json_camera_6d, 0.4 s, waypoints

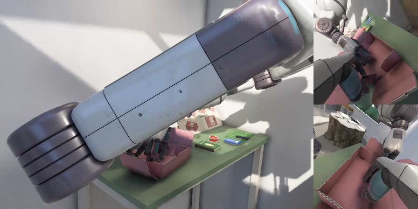R 7 229 1060, -4 97 23, -56 17 -81, 28, tips 22 39 151, 30 85 153, 6 89 154. L -94 210 973, -35 85 39, -53 16 -83, 0, tips 23 -47 133, 28 -65 136, 9 -56 79. Base. Camera 1267, 3 -98 -21
{"right": {"position": [0.007, 0.229, 1.060], "rotation": [0.829, 0.159, -0.536, -0.558, 0.174, -0.812], "gripper": 0.028, "thumb": [0.022, 0.039, 0.151], "index": [0.030, 0.085, 0.153], "middle": [0.006, 0.089, 0.154]}, "left": {"position": [-0.094, 0.210, 0.973], "rotation": [0.772, 0.499, -0.395, -0.528, 0.158, -0.834], "gripper": 0.000, "thumb": [0.023, -0.047, 0.133], "index": [0.028, -0.065, 0.136], "middle": [0.009, -0.056, 0.079]}, "base": [0.000, 0.000, 0.000]}

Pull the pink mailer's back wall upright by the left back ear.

{"right": {"position": [0.008, 0.230, 1.061], "rotation": [0.828, 0.142, -0.543, -0.561, 0.182, -0.807], "gripper": 0.051, "thumb": [0.021, 0.023, 0.153], "index": [0.030, 0.095, 0.155], "middle": [0.005, 0.093, 0.155]}, "left": {"position": [-0.094, 0.212, 0.973], "rotation": [0.769, 0.500, -0.398, -0.530, 0.153, -0.834], "gripper": 0.000, "thumb": [0.027, -0.066, 0.121], "index": [0.033, -0.043, 0.120], "middle": [0.009, -0.056, 0.078]}, "base": [0.000, 0.000, 0.000]}
